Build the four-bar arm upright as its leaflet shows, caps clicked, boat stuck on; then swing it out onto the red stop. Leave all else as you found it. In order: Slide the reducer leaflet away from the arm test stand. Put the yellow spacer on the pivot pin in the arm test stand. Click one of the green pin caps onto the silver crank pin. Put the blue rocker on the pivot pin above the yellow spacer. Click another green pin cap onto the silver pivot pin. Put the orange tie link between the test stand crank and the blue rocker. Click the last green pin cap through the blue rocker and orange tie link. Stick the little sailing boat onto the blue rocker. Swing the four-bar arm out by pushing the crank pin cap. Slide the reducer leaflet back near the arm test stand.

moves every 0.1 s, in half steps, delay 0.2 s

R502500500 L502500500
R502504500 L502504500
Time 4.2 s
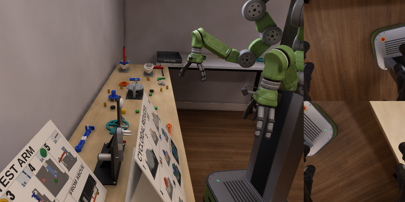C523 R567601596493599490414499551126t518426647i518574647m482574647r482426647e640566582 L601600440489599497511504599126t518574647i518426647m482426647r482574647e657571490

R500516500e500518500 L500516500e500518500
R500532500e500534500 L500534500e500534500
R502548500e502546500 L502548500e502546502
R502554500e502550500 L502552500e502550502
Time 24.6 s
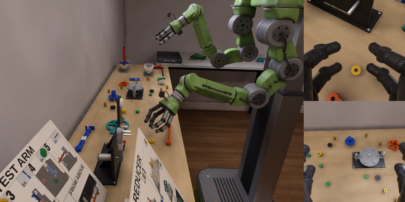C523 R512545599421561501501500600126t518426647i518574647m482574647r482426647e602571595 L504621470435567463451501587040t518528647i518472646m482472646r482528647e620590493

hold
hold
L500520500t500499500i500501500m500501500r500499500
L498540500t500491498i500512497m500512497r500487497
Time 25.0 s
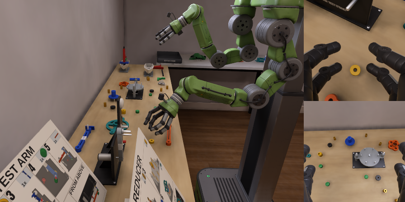C523 R512545599421561501501500600126t518426647i518574647m482574647r482426647e602571595 L504622470435567464451500587040t518528647i518472646m482472646r482528647e621591493

L496550500t500498500i500502500m500502500r500498500
L496550500t500494498i500509498m500509498r500491497
L496544498t500502501i500497502m500497502r500503501
L498532498i500498501
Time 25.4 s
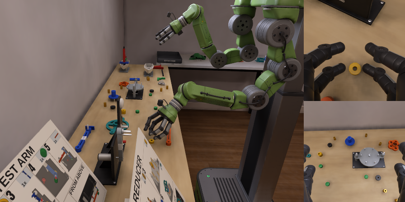C523 R512545599421561501501500600126t518426647i518574647m482574647r482426647e602571595 L503631470435567464451500587030t518523646i518478645m482478645r482522646e620592493

L500516498
Lm500498500
hold
Lm500497500r500502500
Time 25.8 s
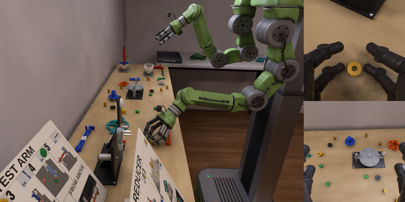C523 R512544599421561501501500600126t518426647i518574647m482574647r482426647e602571595 L502636469435566463451500587032t518524647i518476646m482477646r482523646e620594493

Lr500502501
L504500502m500497501
L504496502
L504496502m500497501r500503501
Lm500499500
Lm500501500r500500499
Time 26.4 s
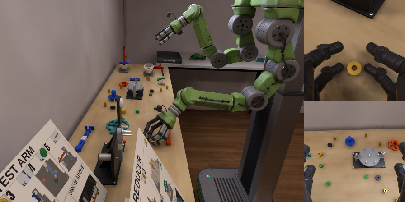C523 R512545599421561501501500600126t518426647i518574647m482574647r482426647e602571595 L502636470435567464451500587032t518524647i518476646m482475647r482524647e620593493

Lr500499500
Lm500510500r500491500
Lm500517495r500483496
Lm500517495r500483495
Lm500517493r500482493
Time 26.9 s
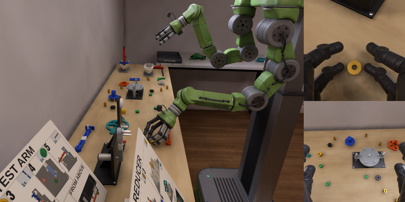C523 R512545599421561501501500600126t518426647i518574647m482574647r482426647e602571595 L502635470435567464451500587032t518524647i518476646m482479647r482522647e620593493

Lm500518492r500482492
hold
hold
hold
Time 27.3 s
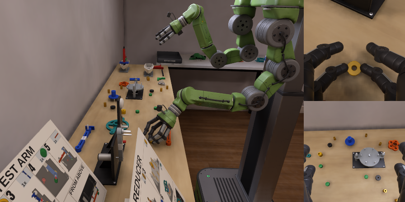C523 R512545599421561501501500600126t518426647i518574647m482574647r482426647e602571595 L502635470435567464451500587032t518524647i518476646m482483645r482517646e620593493

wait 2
L502472500500500502500
L502450498505496506500
L501450490518482520500
L502470480532468537500
L502484474539460549500
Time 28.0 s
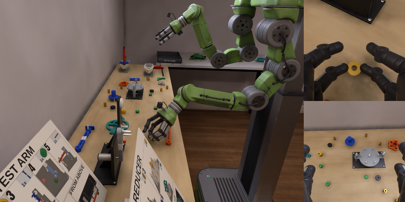C523 R512545599421561501501500600126t518426647i518574647m482574647r482426647e602571595 L502630469434566464450498587032t518524647i518476646m482483645r482517646e620593493

L501492472543458552500
L499496472543456552500
L500496474543456552500
L500496476543456554500
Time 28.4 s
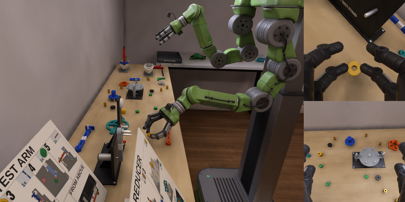C523 R512545599421561501501500600126t518426647i518574647m482574647r482426647e602571595 L502626464425554461436459565033t518524647i518476646m482483645r482517646e625595493

L500496474543456554500
L500494474545456554500
L500496476545456552500
L498496476545456552500
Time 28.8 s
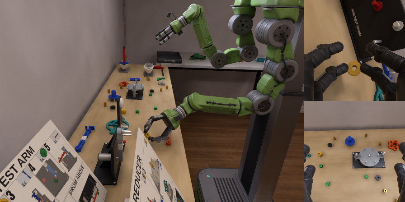C523 R512545599421561501501500600126t518426647i518574647m482574647r482426647e602571595 L501625458422538451445420526033t518524647i518476646m482483645r482517646e627599494

L496494474543456552500
L492494477539460549500
L484496481532466539500
L473496488520480524500
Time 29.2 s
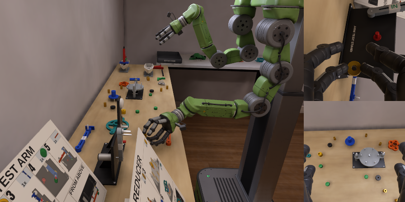C523 R512545599421561501501500600126t518426647i518574647m482574647r482426647e602571595 L500624453427528438478404483033t518524647i518476646m482483645r482517646e623601493

L468498497509492509500
L480498500
hold
L502498500
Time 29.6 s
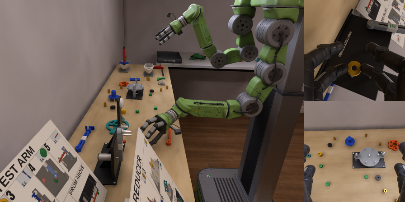C523 R512545599421561501501500600126t518426647i518574647m482574647r482426647e602571595 L495623450432525431500406466033t518524647i518476646m482483645r482517646e615601493

L502498500
L500498500
L490500505
L485502509500500498500
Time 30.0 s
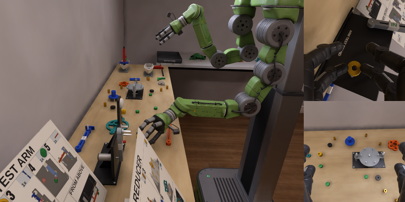C523 R512544599421561501501500600126t518426647i518574647m482574647r482426647e602571595 L494623450432525431500406466033t518524647i518476646m482483645r482517646e613601493

L489500509
L496500504
hold
hold
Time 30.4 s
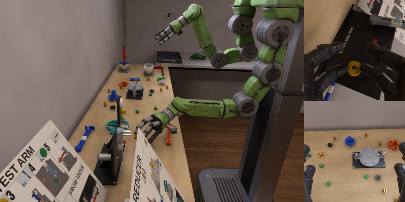C523 R512545599421562501501500600126t518426647i518574647m482574647r482426647e602571595 L492623451433525431499406466033t518524647i518476646m482483645r482517646e611601494

hold
L500500498
L498500498502500500500
L494500499
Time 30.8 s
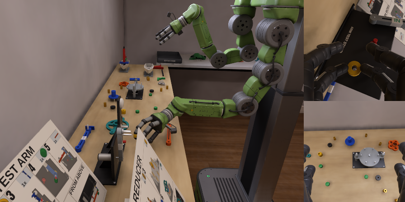C523 R512544599421561501501500600126t518426647i518574647m482574647r482426647e602571595 L491623451433525431499406466033t518524647i518476646m482483645r482517646e611601494

L492498501
L490498501
L490498501
L490498499
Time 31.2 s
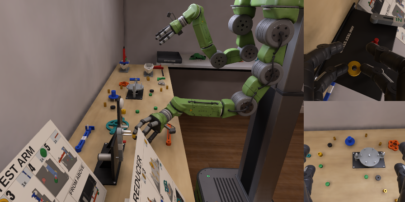C523 R512545599421561501501500600126t518426647i518574647m482574647r482426647e602571595 L490624451433526431499406465033t518524647i518476646m482483645r482517646e609600494

L490500499
L492500501
L492500501
L490498501
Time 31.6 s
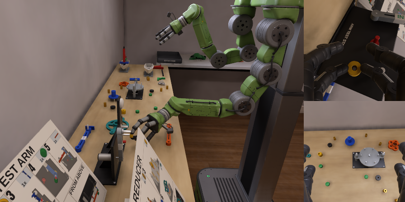C523 R512545599421561501501500600126t518426647i518574647m482574647r482426647e602571595 L487624451433526431499406465033t518524647i518476646m482484645r482517646e607600494

L490498499
L490500501
L490500501
L490498501
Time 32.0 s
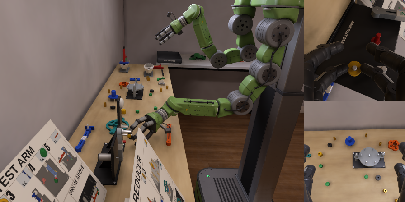C523 R512545599421561501501500600126t518426647i518574647m482574647r482426647e602571595 L485624451433526431499406466033t518524647i518476646m482484645r482517646e604599494

L492498499
L490500499
L490498499
L490498501
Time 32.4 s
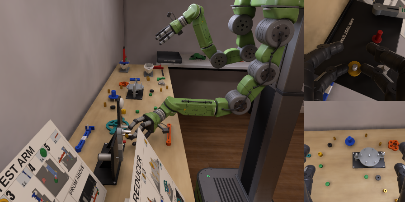C523 R512545599421561501501500600126t518426647i518574647m482574647r482426647e602571595 L483624451433526431499406466033t518524647i518476646m482484645r482518646e602599494

L490500501
L490498501
L492498501
L494500501
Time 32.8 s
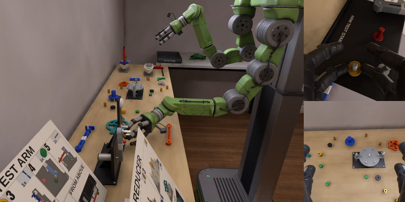C523 R512545599421561501501500600126t518426647i518574647m482574647r482426647e602571595 L480624451433526431499406465033t518524647i518476646m482484645r482518646e599598494

L494500499
hold
L500500500
hold
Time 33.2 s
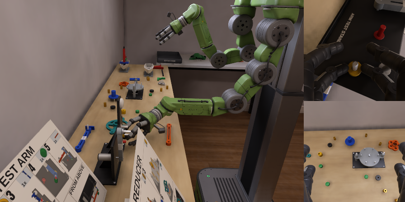C523 R512544599421561501501500600126t518426647i518574647m482574647r482426647e602571595 L479624451433526431499406465033t518524647i518476646m482484645r482518645e598598494

L500498500
hold
hold
hold
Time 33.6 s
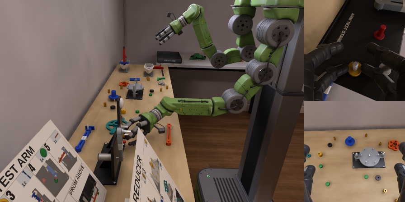C523 R512545599421561501501500600126t518426647i518574647m482574647r482426647e602571595 L479624451433526431499406465033t518524647i518476646m482484645r482518645e598598494

Lm500515494r500484494
Lm500507498r500492498
Lm500500501r500500501
Lt500501500i500499500m500499500r500501500
Lt500502500i500498500m500499500r500502500
Lt500503500i500497500m500498499r500502499
L500498500t500504500i500496500m500497500r500503500
Lt500502500i500498500r500503500
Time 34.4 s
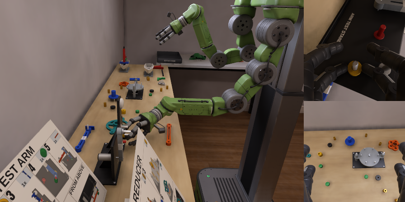C523 R512544599421561501501500600126t518426647i518574647m482574647r482426647e602571595 L479624452433526431499406465034t518525647i518475646m482482645r482519646e598598494

Lm500498500r500503501
Lr500503501
Lr500503501
Lr500504501
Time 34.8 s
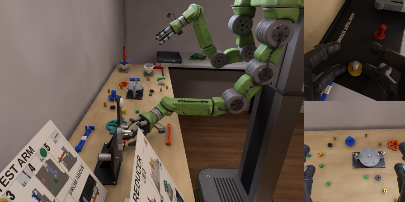C523 R512545599421561501501500600126t518426647i518574647m482574647r482426647e602571595 L479624452433526431499406465040t518529647i518472646m482480645r482521645e598598494

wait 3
L520498500
L548498500
L566500514494506497500m500496501r500504501
L568494536483516492500m500494501
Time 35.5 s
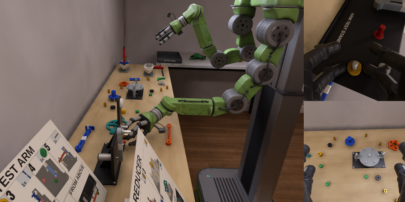C523 R512545599421561501501500600126t518426647i518574647m482574647r482426647e602571595 L480623452433526431499406465040t518529647i518472646m482479645r482524646e599598494

L556494565470528485500
L536494589460538480500m500496501
L524494602454544476500
L520492605453546474500
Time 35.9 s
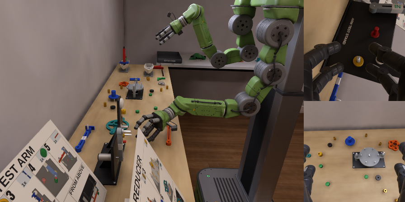C523 R512544599421561501501500600126t518426647i518574647m482574647r482426647e602571595 L493623459427523436490403477040t518528647i518472646m482475646r482527647e616601494

L520492605453546474500m500499500
L522492604454546476500
L522490604454548476500
L522490606453548474500
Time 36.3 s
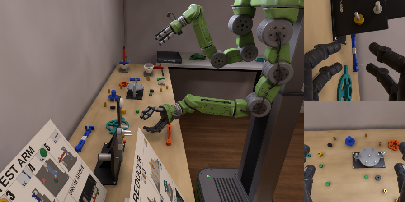C523 R512545599421562501501500600126t518426647i518574647m482574647r482426647e602571595 L497621481413520455470406515040t518528647i518472646m482473647r482527647e627601493

L520490607453548474500
L518490607453548474500
L518490607453548474500
L520490607455548474500
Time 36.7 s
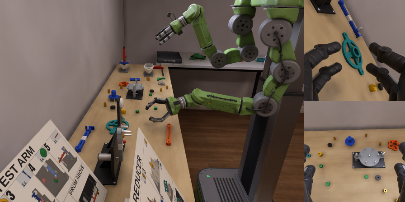C523 R512545599421561501501500600126t518426647i518574647m482574647r482426647e602571595 L502620504406525478467424556040t518528647i518472646m482472646r482527647e633599491

L520490607455548472500
L518488607453548472500
L518488609453548472500
L518488609455548474500
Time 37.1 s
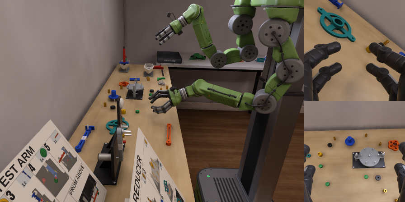C523 R512545599421561501501500600126t518426647i518574647m482574647r482426647e602571595 L506618526408539498479454586040t518528647i518472646m482472646r482527647e631595490

L518490605457546474500
L517496599459544474500
L511510573470532481500
L501532536485516489500
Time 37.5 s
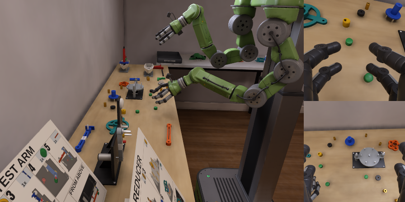C523 R512545599421561501501500600126t518426647i518574647m482574647r482426647e602571595 L510616549418557511504487599040t518528647i518472646m482472646r482527647e622590496

L499532510
hold
L502502500
hold
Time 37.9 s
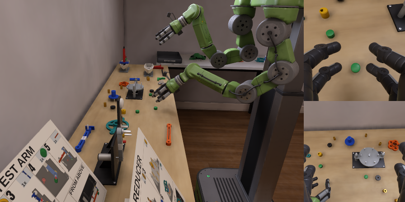C523 R512545599421561501501500600126t518426647i518574647m482574647r482426647e602571595 L510621559426566513518501598040t518528647i518472646m482472646r482527647e616589501

Lt500499500i500501500m500501500r500499500
L498512500t500498500i500502500m500502500r500497500
L492530503t500489497i500515496m500515496r500484496
L490544505t500497500i500503500m500503500r500498500
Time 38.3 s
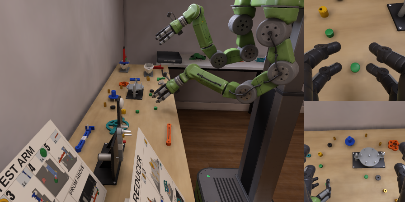C523 R512545599421561501501500600126t518426647i518574647m482574647r482426647e602571595 L510622559426566514518500598040t518528647i518472646m482472646r482527647e616589501

L490550505t500491498i500512497m500512497r500488497
L492542503t500503502i500495502m500495502r500506502
L496532500t500503501
L500520500
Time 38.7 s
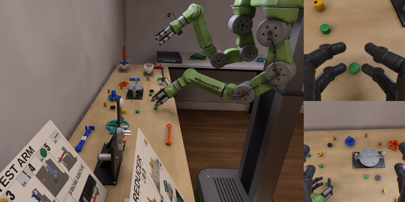C523 R512545599421561501501500600126t518426647i518574647m482574647r482426647e602571595 L508630560426566513518500598025t518522646i518480645m482480645r482519645e614590503

hold
hold
hold
hold
